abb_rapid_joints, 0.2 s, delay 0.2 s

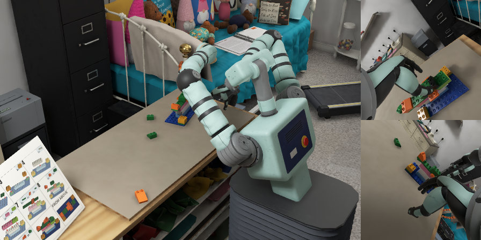R joints 148 67 -84 141 118 -91 121, 401 -61 95, -1 0 -100, 97 25 -1, 50, tips 13 8 104, 20 70 105, 5 71 105. L joints 150 30 -97 78 128 -102 123, 578 -67 143, -1 1 -100, -97 -26 1, 30, tips 13 -10 104, 13 -68 105, 5 -37 62. Torso joints 86. Base. Camera -521 1399 1092, 52 -67 -53, -79 -61 -1
T_ROB_R: MoveAbsJ [147.6,67.4,-84.3,140.8,118.2,-90.6,120.9], vmax, fine, tool0;
T_ROB_R: g_MoveTo 50.0;
T_ROB_R: Set_thumb [12.5,7.9,104.3];
T_ROB_R: Set_index [20.1,70.5,105.0];
T_ROB_R: Set_middle [5.1,70.6,105.4];
T_ROB_L: MoveAbsJ [150.3,29.6,-96.8,77.6,127.7,-102.3,122.7], vmax, fine, tool0;
T_ROB_L: g_MoveTo 29.7;
T_ROB_L: Set_thumb [13.0,-10.2,104.2];
T_ROB_L: Set_index [12.8,-68.2,105.2];
T_ROB_L: Set_middle [5.2,-36.9,62.3];
Set_torso [85.5];
Set_base [0.0,0.0,0.0];

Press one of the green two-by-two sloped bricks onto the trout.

T_ROB_R: MoveAbsJ [147.7,67.3,-84.3,140.8,118.2,-90.6,121.0], vmax, fine, tool0;
T_ROB_R: g_MoveTo 50.2;
T_ROB_R: Set_thumb [12.6,7.8,104.3];
T_ROB_R: Set_index [19.9,70.9,105.7];
T_ROB_L: MoveAbsJ [150.3,29.6,-96.8,77.8,127.7,-102.3,122.8], vmax, fine, tool0;
T_ROB_L: g_MoveTo 30.1;
T_ROB_L: Set_thumb [13.1,-9.8,104.2];
T_ROB_L: Set_index [12.8,-68.3,105.2];
T_ROB_L: Set_middle [5.2,-36.9,61.9];
Set_base [-25.4,26.4,0.1];
